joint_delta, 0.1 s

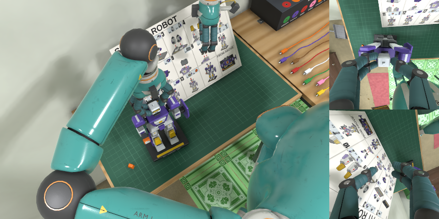R joints 92 55 -62 94 -79 92 95, 482 -124 232, -3 16 -99, -81 57 12, 34, tips 0 -26 146, 12 25 147, -12 25 146. L joints 98 58 -67 107 -80 96 -36, 429 135 248, 1 2 -100, -31 -95 -3, 26, tips 0 23 145, 12 -21 146, -12 -20 147. Torso joints 477. Base. Camera 92 311 898, 41 -25 -88, -69 -72 -12

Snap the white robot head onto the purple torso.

R500500500500500500500499t500501499i500500500m500500500 L499494497495498502494485t500491497i500507498m500507498 B500500500
